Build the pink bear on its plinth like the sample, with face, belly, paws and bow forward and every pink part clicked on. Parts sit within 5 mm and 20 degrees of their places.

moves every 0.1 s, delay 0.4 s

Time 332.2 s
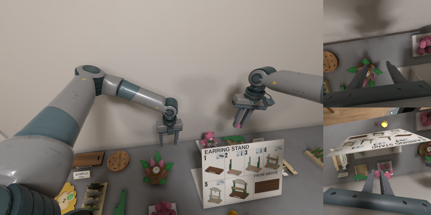C537 R597619363500600499403500524019e629541282 L508653359501600501599499514069e431552359

R486532526502530499500 L499499498
R492535515501519500500
R497532506501509500500
R499524501
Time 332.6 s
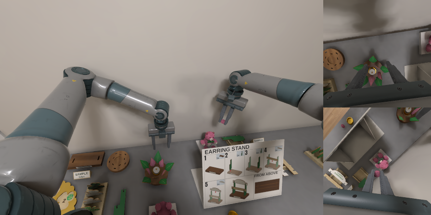C537 R587628380500600499434501575019e612548297 L500654356501600500599499514069e421553357

R500514499501501500500
hold
hold
R501500498
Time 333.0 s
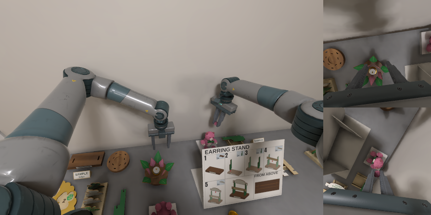C537 R584639385500600500453500588019e601556302 L499654356500600500599500514069e421553357

hold
hold
hold
hold
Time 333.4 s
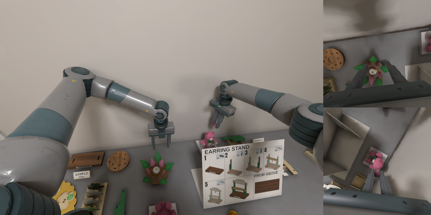C537 R584642386500600500453500588019e601558303 L499654356500600500599500514069e421553357

hold
R501498497 L501499499
R502498496 L503499499
hold
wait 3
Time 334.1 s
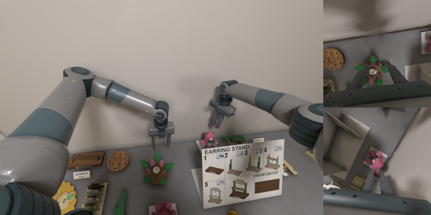C537 R584642386500600500453500588019e601558303 L499654356500600500599500514069e421553357

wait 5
R501511498
R502522498
R502528498
R501526498
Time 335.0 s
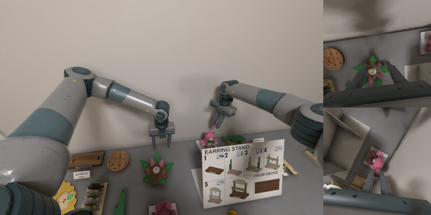C537 R584642385500600500453500588019e602558302 L500654356500600500599500514069e422553357

R500519498
R500515498
R500511498
R501509498
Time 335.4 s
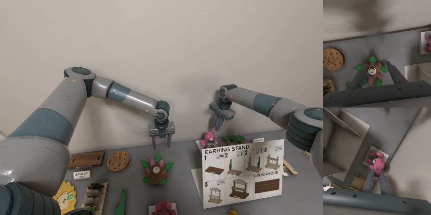C537 R585649385500600500453500588019e601562303 L500654356500600500599500514069e422553357

R501506498
hold
hold
hold
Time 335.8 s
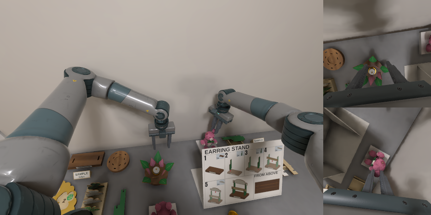C537 R585654385500600500453500588019e600566303 L500654356500600500599500514069e422553357

R501504498
R501508498
R501512498
R501514498
R501515498
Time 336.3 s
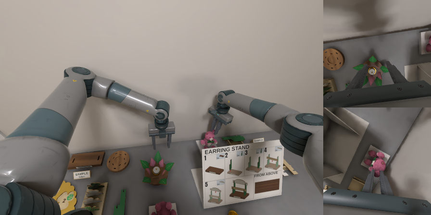C537 R585655385500600500453500588019e599567303 L500654356500600500599500514069e422553357

R501514498
R501510498
R501505498
R501501498
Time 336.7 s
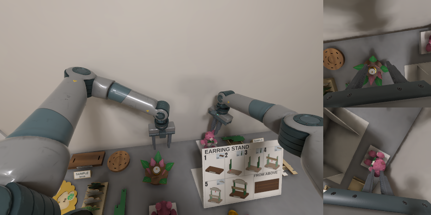C537 R585656386500600501453500588019e599568304 L500654357500600500599500514069e422554358

R501497498
R501496498
hold
hold
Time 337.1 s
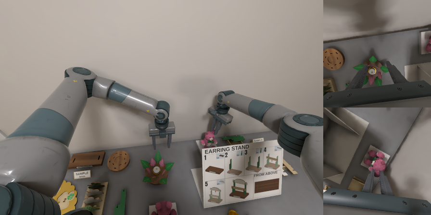C537 R585656386500600500453500588019e599568304 L500655357500600500599500514069e422554358

R501496498500500500511
hold
hold
hold
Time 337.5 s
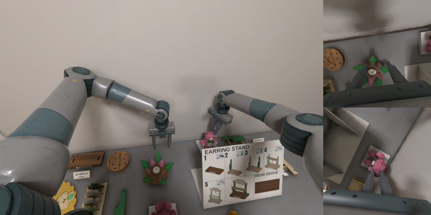C537 R585655385500600500453500588019e599567303 L500654356500600500599500514069e422553357

R500497498
R501488498
R501476497e501485500
R502459489 Le504498501
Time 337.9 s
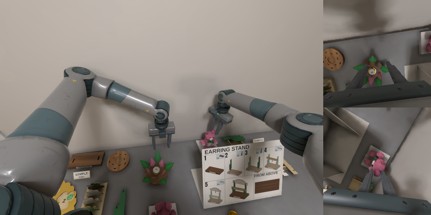C537 R585655385500600500453500588030e599567303 L500654356500600500599500514069e421553357

R502447479
R505445463500499500500
R507450449500498500500
R509455438500497500500
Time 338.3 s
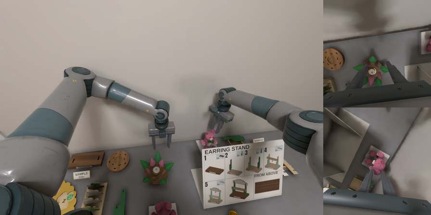C537 R585650385500600500453500588030e600564303 L500654356500600500599500514069e421553357

R510457433500497501500
R510460429499497501500
R510463427499496501500
R510472424498496500500
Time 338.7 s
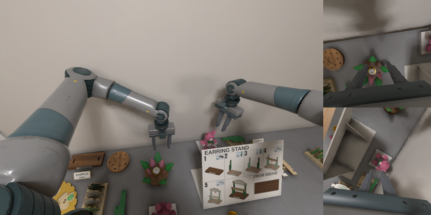C537 R587634373501600501452500588030e613550296 L500656356500600500599500514069e422554357

R511482422498496500503
R511498422498497500500
R511512423499497501506
R510527426499497501500
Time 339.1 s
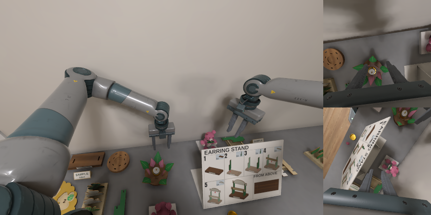C537 R590621350500600502448499586030e631538280 L500656356500600500599500514069e422554357

R510538430499497501500e528520456
R509546433499497500500
R508549436499497500504
R507550438499497500500
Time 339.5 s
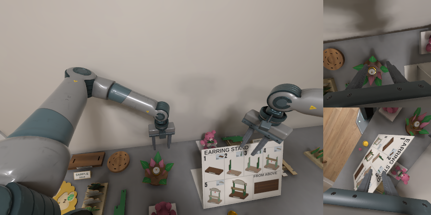C537 R594620325501600501445499584036e645535262 L500656356500600500599500514069e422554357

R507549440499497500500
R506546447499497500500e515528468
R505543455e511525474
R504542467e506523485
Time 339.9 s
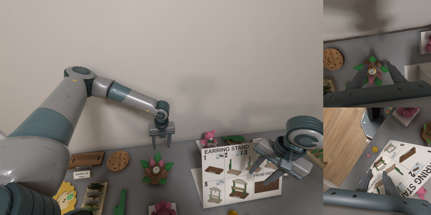C537 R597635303501600501442499581040e654541247 L500654356500600500599500514069e421553357

R502542479500499500500
R501536489
R500527495
R499516498
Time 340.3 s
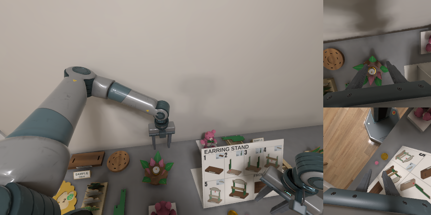C537 R599651286500600500440500580040e659551236 L500654357500600500599500514069e421553358

R499507499500500500500
hold
R499500500
hold
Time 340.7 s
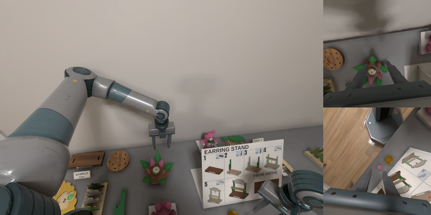C537 R600663282500600500439500579040e660559233 L500655357500600500599500514069e422553358

hold
hold
hold
hold
hold
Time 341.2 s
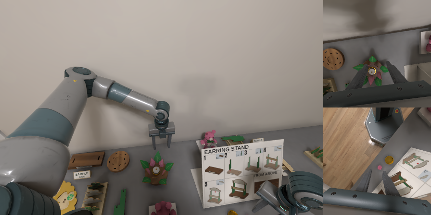C537 R600664282500600500439500579040e660561234 L500655357500600500599500514069e422553358

R498499500
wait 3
R496510505
R494522510
R494536510e492521522
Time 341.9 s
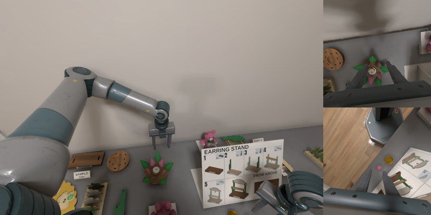C537 R599664282500600500439500579040e659561235 L500655357500600500599500514069e422553358

R497544506e492524519
R498545502e493526514
R499542499e494526509
R499533499e494521508
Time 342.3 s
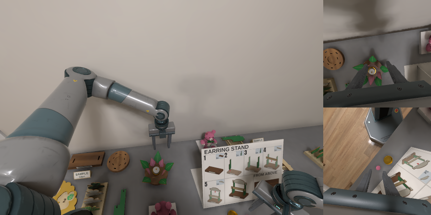C537 R598669285500600500439500579040e659563237 L500655357500600500599500514069e422553358

R499525499
R500515499
hold
hold
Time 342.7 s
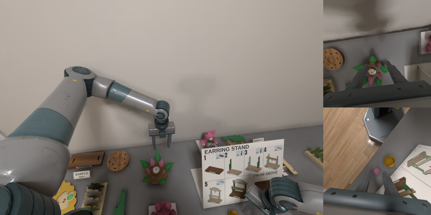C537 R598683285500600500439500579040e656571242 L500654356500600500599500514069e421553357

R499499499500500500460
hold
hold
hold
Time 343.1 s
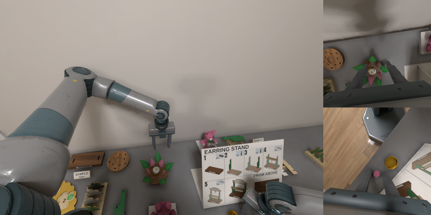C537 R598689285500600500439500579040e655575243 L500655357500600500599500514069e422553357

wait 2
R500488500
R500475499
R500456499e506474493
R499442499e507464492
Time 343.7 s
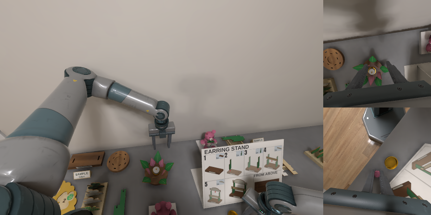C537 R598689285500600500439500579019e655575243 L500655357500600500599500514069e422553357

R498431504e507458492
R496426510
R494427522499501500500e497456509
R490431534499502500500e491459521
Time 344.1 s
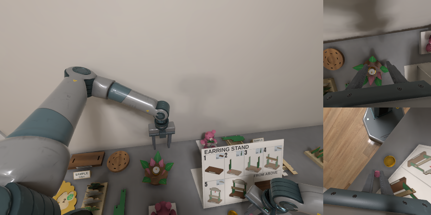C537 R598680285500600500439500579019e656571242 L500655356500600500599500514069e421553357

R488437545e486461531
R486441550500502500500e482466535
R486442553500503500500e480464535
R486443554
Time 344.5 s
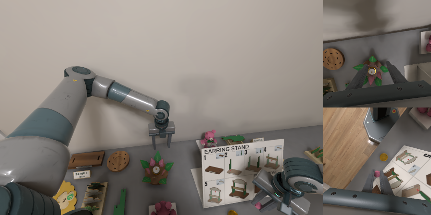C537 R597655290500600500440500580019e658557240 L500654357500600500599500514069e421553358

R485445556501503500500
R485448558501503500500
R483456563501503500500
R482465567501503500500
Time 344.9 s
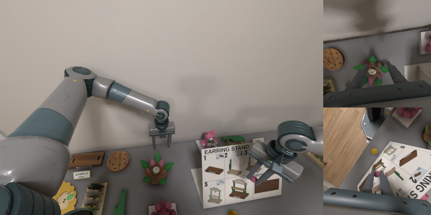C537 R593635307500600500442500581019e653544250 L500655356500600500599500514069e422553357

R481480571501503500500
R481493574501504500500
R482508574501504500500e452513554
R482519573501504500500
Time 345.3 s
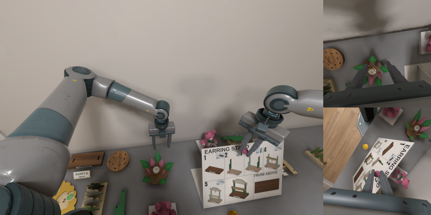C537 R588618328500600500445500583019e644534263 L500654356500600500599500514069e422553357

R483527571501503499500
R484531568502503499500
R486532561502503499500
R488532551502503499500
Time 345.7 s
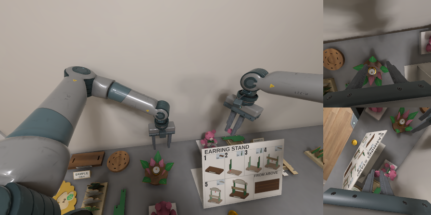C537 R581616353499600499448501586019e629535280 L500654356500600500599500514069e422553357

R492536536
R496538522
R499535510
R501527503
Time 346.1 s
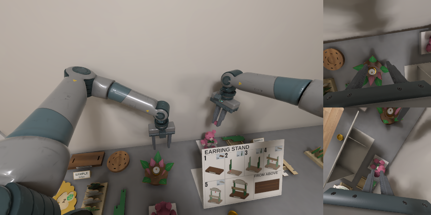C537 R576626376499600499451501587019e611544296 L500655356500600500599500514069e422553357

R502516499
R501508498
hold
hold
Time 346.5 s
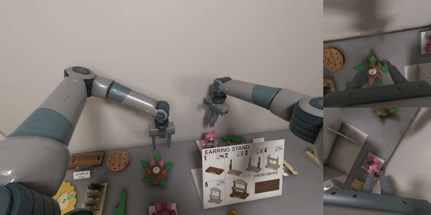C537 R574638384500600500453500588019e599554303 L500655356500600500599500514069e422553357

hold
hold
hold
hold
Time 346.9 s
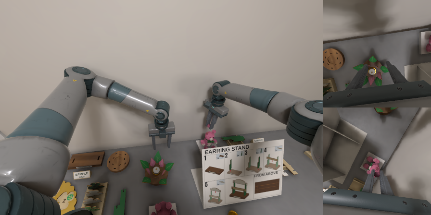C537 R574642384500600500453500588019e599557304 L500655356500600500599500514069e422553357

R502498497
hold
hold
hold
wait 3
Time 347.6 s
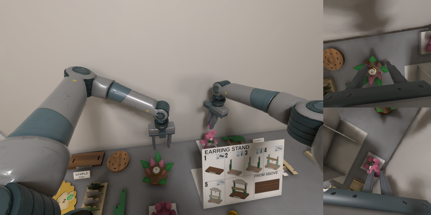C537 R574642384500600500453500588019e599557303 L500655356500600500599500514069e422553357

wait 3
R500511498
R500522498500501500500
R500529498
R500526499
R500520499
R500514498
R500511498
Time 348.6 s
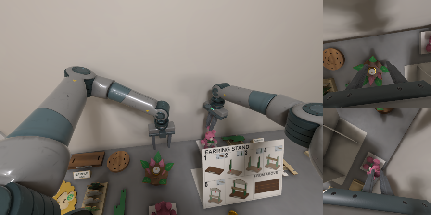C537 R574646384500600500453500588019e599559304 L500655356500600500599500514069e422553357

R501510498
R501507498
hold
hold
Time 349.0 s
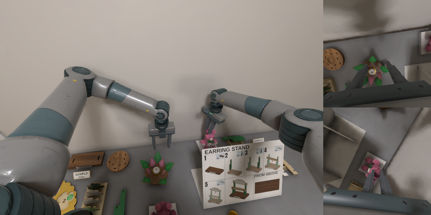C537 R574653384500600500453500588019e597564304 L500655356500600500599500514069e422553357

R500501498
R500502498
hold
hold
R501504498
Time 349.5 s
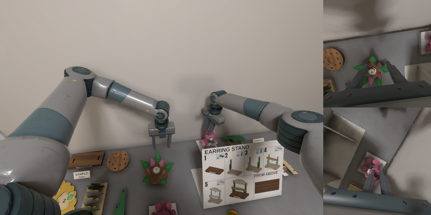C537 R574656384500600500453500588019e597565304 L500655356500600500599500514069e422553357

R501508498
R501511498
R501515498
hold
hold
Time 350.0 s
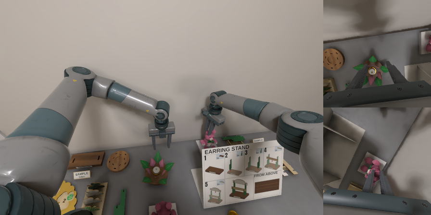C537 R574656384500600500453500588019e597566304 L500655356500600500599500514069e422553357

R501511498
R501506498
R501501498
R501497498
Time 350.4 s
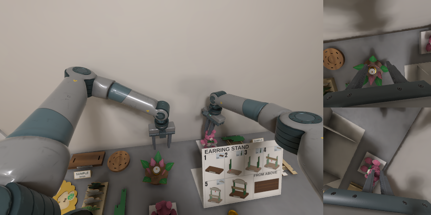C537 R575656385500600501453500588019e597567306 L500655357500600500599500514069e423553358

R501496498
hold
hold
hold
